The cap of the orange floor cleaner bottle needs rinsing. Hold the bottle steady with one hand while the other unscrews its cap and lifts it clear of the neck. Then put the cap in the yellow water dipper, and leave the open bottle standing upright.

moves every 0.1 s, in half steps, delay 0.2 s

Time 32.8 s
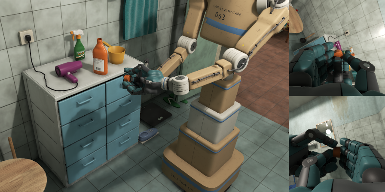C534 R492682564446458427416523549017t500477679i543520684m514520684r486520684l457520684e579677670 L496681558416523549504413548030t500534680i543479683m514479683r486479683l457479683e622650568

Lt500487497i500505499m500507497r500504499l500505499
Lt500496499i500502500m500502499r500501500l500502500
Lt500501500i500499500m500499500r500499500l500499500
Lt500501500i500499500m500499500r500498500l500499500
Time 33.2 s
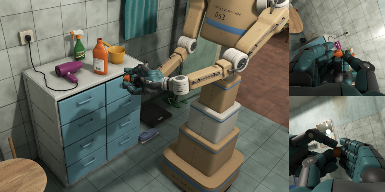C534 R492682564446458427416523549017t500477679i543520684m514520684r486520684l457520684e579677670 L496681558416523549504413548030t500535680i543479683m514479683r486479683l457479683e623650568

Lt500502500i500498500m500498500r500498500l500498500
Rt500514495i500492497l500492497 Lt500502500i500497500m500498500r500497500l500498500
Rt500516495i500491497m500490497r500490497l500491497 Lt500506500i500493500m500493500r500492500l500493500
Rt500511497i500493498m500492498r500492498l500493498 Lt500510500i500486500m500486500r500489500l500486500
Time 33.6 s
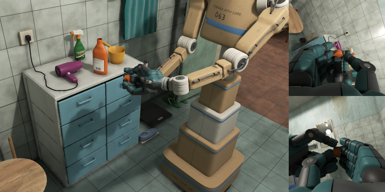C534 R493682564446458427416523549017t500477679i543520684m514520684r486520684l457520684e579677670 L496681558416523549504413548035t500537680i543476683m514476683r486476683l457476683e622650568

Rt500510497m500493498r500493498l500494498 Lt500507500r500485500
Ri500494498 Lt500503500r500491500
Lt500499500r500496500
Lt500498500i500499500m500499500l500499500
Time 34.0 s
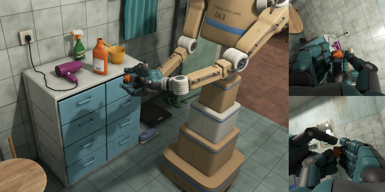C534 R493682564446458427416523549018t500476680i543519684m514519684r486519684l457519684e579677670 L496681558416523549504413548054t500543680i543464684m514464684r486464684l457464684e622650568

R502496502
R496500508
R490504518
R481512534t500510497r500494498
